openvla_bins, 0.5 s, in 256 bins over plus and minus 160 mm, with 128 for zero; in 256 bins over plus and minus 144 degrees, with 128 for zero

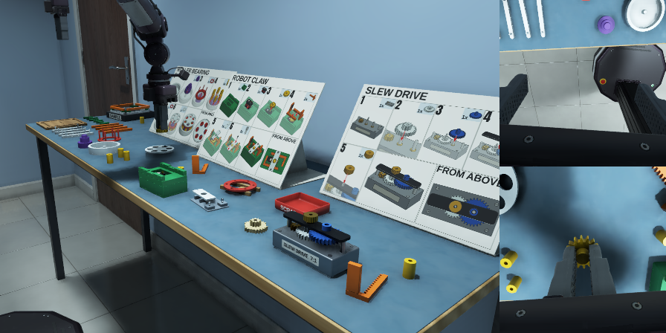R -265 -124 1288, 0 96 29, 71 20 -68, 13. L -649 -451 1483, 0 96 28, 51 24 -82, 110. Base. Camera 375, 0 -96 -29

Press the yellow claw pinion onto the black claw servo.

145 150 36 128 129 128 1 128 128 128 128 128 128 255 128 128 128
